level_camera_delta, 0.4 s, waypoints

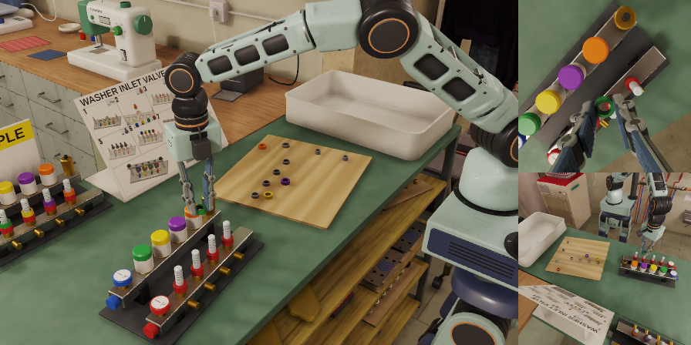R -131 587 850, 1 100 0, 88 -1 47, 24. Base. Camera 765, -1 52 86, 100 1 0

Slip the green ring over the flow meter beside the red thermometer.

R465513384500500500476 B500500500
